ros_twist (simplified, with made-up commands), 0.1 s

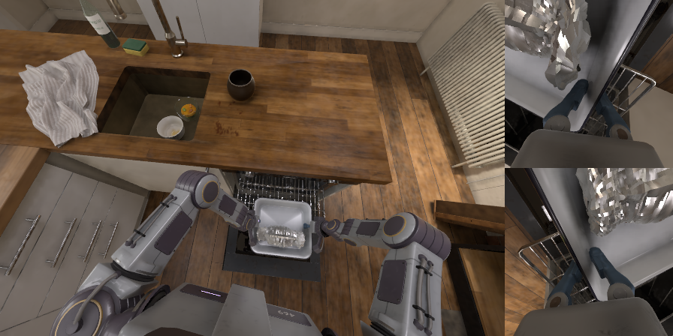R 298 -233 631, 4 33 -94, -10 94 32, 3. L 272 9 631, 14 -30 -94, -12 94 -32, 3. Base. Camera 214 12 1458, 35 8 -93, 21 -98 0

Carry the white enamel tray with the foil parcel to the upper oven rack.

right_twist: {linear: {x: -0.003, y: 0.000, z: -0.004}, angular: {x: 0.00, y: 0.00, z: 0.00}}
right_gripper: {position: 0.000}
left_twist: {linear: {x: -0.002, y: 0.000, z: -0.016}, angular: {x: 0.00, y: 0.00, z: 0.00}}
left_gripper: {position: 0.000}
cmd_vel: {linear: {x: 0.000, y: 0.000}, angular: {z: 0.00}}
